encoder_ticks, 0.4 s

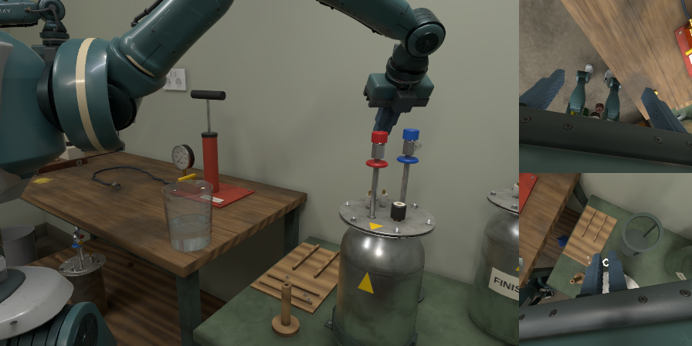R joints 20 136 -89 70 12 64 -92, 128 -746 1112, 53 -3 -85, -5 -100 1, 9. L joints 118 12 -97 72 -63 98 -120, 484 27 1175, 0 0 -100, 0 -100 0, 110. Torso joints 414. Base. Camera -553 -408 1231, 95 -11 -29, -11 -99 0
2277,3597,1035,2849,2186,2780,1000,9,3396,2186,945,2869,1328,3161,685,110,414,0,0,2048

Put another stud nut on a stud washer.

2319,3565,936,2658,2203,2863,1106,0,3396,2186,945,2870,1328,3161,685,110,414,0,0,2048
